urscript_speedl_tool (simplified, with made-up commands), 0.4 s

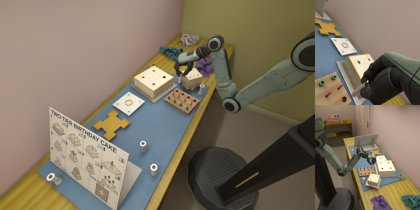R 149 587 774, -9 99 11, -96 -12 25, 7, tips 20 42 148, 31 70 150, 8 67 150, -13 51 67. Base. Camera 790, 0 75 66, 100 1 0

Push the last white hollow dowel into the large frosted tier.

speedl(in_tool([-0.096, 0.194, 0.010, 0.12, 0.06, 0.36]), a=5)
rq_move(255)
set_thumb([0.000, 0.000, 0.000])
set_index([0.000, 0.000, 0.000])
set_middle([0.000, 0.000, 0.000])
set_ring([0.000, 0.000, 0.000])
set_base([0.000, 0.000, 0.000])
